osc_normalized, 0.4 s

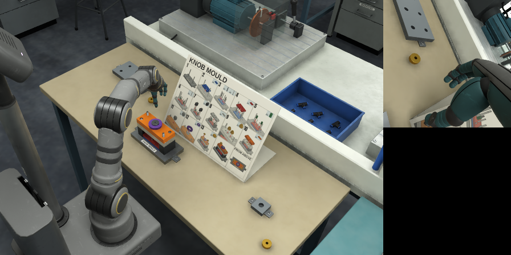R 491 265 113, 0 -6 -100, 87 50 -3, 59, tips 13 3 104, 18 75 105, 3 75 105. Base. Camera -243 -663 1151, 49 50 -71, 72 -70 0

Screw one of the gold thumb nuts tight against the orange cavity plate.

[0.174, 0.443, -0.232, 0.044, 0.007, -0.002, -0.46, 0.000, 0.000, 0.000, 0.000, 0.000, 0.000, 0.000, 0.000, 0.000, 0.000, 0.000, 0.000]
